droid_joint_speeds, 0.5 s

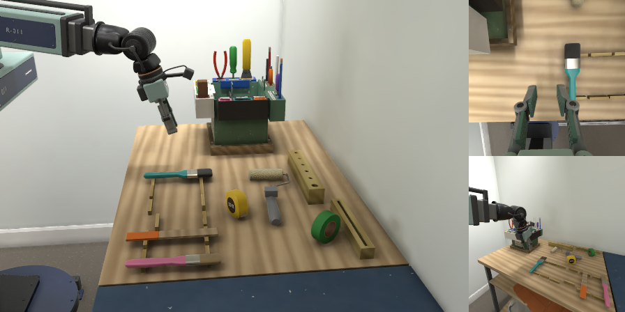R joints 15 84 13 12 5 -68 -17, 583 -119 133, 30 1 -96, 2 -100 0, 33. Torso joints 691. Base. Camera 644 -1293 560, 8 91 -41, 100 -9 0

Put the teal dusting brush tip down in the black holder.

[0.24, -0.25, 0.007, 0.007, 0.11, 0.29, -0.32, 0.65, 0.000, 0.000, 0.000, 0.000]
